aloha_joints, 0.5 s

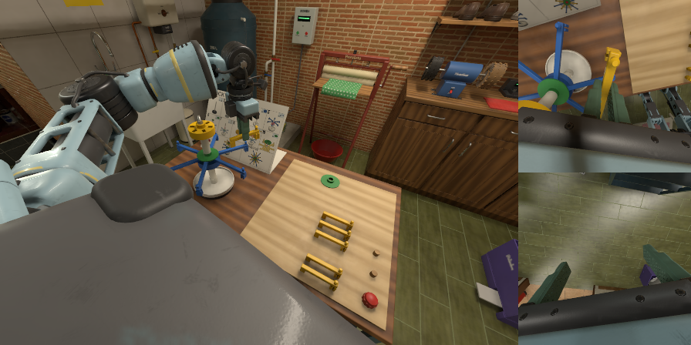R joints 113 74 -72 112 -76 114 -79, 366 -403 1198, 1 1 -100, 86 51 1, 110. L joints 108 64 -85 93 -87 99 11, 474 412 1101, 1 -1 -100, -32 -95 1, 11. Torso joints 496. Base. Head 39 44. Camera 106 52 1425, 56 46 -69, 63 -78 0
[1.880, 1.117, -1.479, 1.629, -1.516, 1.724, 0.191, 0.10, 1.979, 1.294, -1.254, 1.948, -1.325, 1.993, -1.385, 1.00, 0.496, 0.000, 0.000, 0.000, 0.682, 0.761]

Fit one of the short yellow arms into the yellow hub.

[1.972, 1.137, -1.452, 1.298, -1.570, 1.849, 0.139, 0.00, 1.981, 1.293, -1.253, 1.948, -1.325, 1.995, -1.385, 1.00, 0.495, 0.000, 0.000, 0.000, 0.680, 0.760]
